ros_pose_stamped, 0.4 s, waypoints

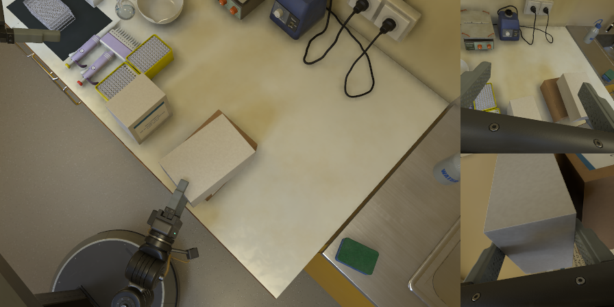R 487 -80 140, 93 36 0, 0 0 -100, 78. L 516 268 467, 78 -43 -45, -45 -89 8, 110. Camera 421 -295 1060, 22 21 -95, 70 -71 1
right_pose: {position: {x: 0.4867, y: -0.0805, z: 0.1400}, orientation: {x: -0.583, y: 0.401, z: -0.401, w: 0.582}}
right_gripper: {position: 0.0780}
left_pose: {position: {x: 0.5156, y: 0.2679, z: 0.4665}, orientation: {x: 0.834, y: -0.175, z: 0.499, w: 0.155}}
left_gripper: {position: 0.1100}

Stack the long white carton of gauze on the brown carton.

right_pose: {position: {x: 0.4946, y: -0.0656, z: 0.1407}, orientation: {x: -0.605, y: 0.367, z: -0.368, w: 0.603}}
right_gripper: {position: 0.0680}
left_pose: {position: {x: 0.5152, y: 0.2683, z: 0.4667}, orientation: {x: 0.834, y: -0.175, z: 0.499, w: 0.155}}
